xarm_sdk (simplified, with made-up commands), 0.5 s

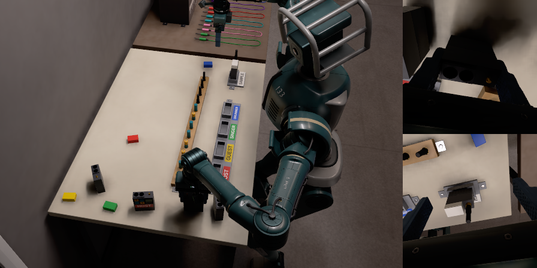R 379 -409 1055, -1 0 -100, 0 -100 0, 110. L 350 337 921, 1 0 -100, 99 10 1, 65. Base. Camera 217 989 1995, 11 -65 -75, -98 -18 1
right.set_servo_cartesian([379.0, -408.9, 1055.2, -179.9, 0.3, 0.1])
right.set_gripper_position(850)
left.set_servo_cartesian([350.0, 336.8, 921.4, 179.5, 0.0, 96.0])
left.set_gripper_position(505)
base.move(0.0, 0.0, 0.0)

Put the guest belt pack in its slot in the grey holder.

right.set_servo_cartesian([379.2, -408.6, 1055.5, -179.9, 0.3, 0.1])
left.set_servo_cartesian([344.8, 316.0, 951.5, 179.2, -0.5, 88.5])
left.set_gripper_position(433)
